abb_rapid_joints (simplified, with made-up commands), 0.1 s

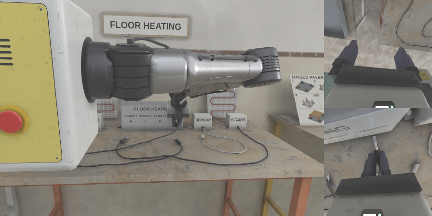R joints 98 74 -117 115 -116 55 -129, 497 -406 59, 42 0 -91, 0 -100 0, 14. L joints -8 120 23 123 122 -84 40, 363 364 317, 0 0 -100, 0 -100 0, 94. Torso joints 306. Base. Camera -403 -261 342, 97 -8 -23, -8 -100 2
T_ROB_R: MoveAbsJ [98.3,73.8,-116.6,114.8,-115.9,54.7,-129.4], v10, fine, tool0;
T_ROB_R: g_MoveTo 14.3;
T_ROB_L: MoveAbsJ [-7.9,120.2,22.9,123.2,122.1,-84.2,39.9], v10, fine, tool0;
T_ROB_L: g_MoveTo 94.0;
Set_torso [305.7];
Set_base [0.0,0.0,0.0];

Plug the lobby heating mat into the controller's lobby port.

T_ROB_R: MoveAbsJ [98.3,73.6,-116.5,114.3,-115.5,54.6,-129.7], v20, fine, tool0;
T_ROB_R: g_MoveTo 0.0;
Set_base [0.0,0.1,0.0];
